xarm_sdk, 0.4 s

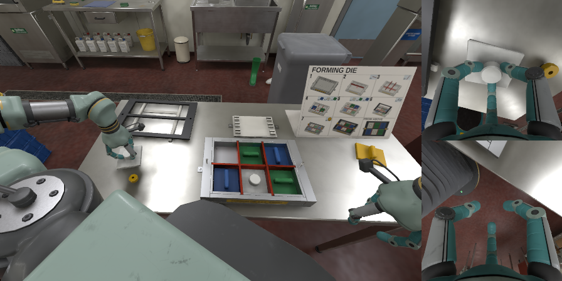R 373 -216 170, 0 0 -100, 47 -88 0, 48, tips 0 -32 146, 28 16 147, -28 16 147. L 264 536 29, 0 -1 -100, -6 -100 1, 35, tips 0 25 146, 22 -13 146, -22 -12 146. Base. Head 31 50. Camera 90 41 591, 55 33 -77, 51 -86 0
right.set_servo_cartesian([372.9, -216.1, 170.3, 180.0, 0.1, 28.1])
right.set_gripper_position(287)
right.move_thumb(0.0, -31.9, 146.4)
right.move_index(27.6, 15.9, 146.7)
right.move_middle(-28.0, 16.0, 146.7)
left.set_servo_cartesian([263.6, 536.0, 28.7, 179.7, -0.1, -3.5])
left.set_gripper_position(209)
left.move_thumb(0.0, 25.3, 145.6)
left.move_index(22.4, -12.8, 145.6)
left.move_middle(-22.1, -12.5, 146.0)
base.move(0.0, 0.0, 0.0)
head.move(30.8, 49.7)

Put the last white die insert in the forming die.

right.set_servo_cartesian([373.0, -216.1, 170.3, 180.0, 0.1, 28.1])
right.move_thumb(0.0, -32.2, 146.3)
right.move_index(27.2, 15.9, 146.5)
right.move_middle(-27.9, 15.9, 146.8)
left.set_servo_cartesian([264.3, 535.7, 37.8, 179.7, -0.1, -3.5])
left.set_gripper_position(110)
left.move_thumb(0.0, 6.1, 137.3)
left.move_index(-2.7, 1.6, 131.9)
left.move_middle(2.7, 1.4, 132.6)
base.move(-0.1, 0.1, 0.0)
head.move(30.7, 49.7)
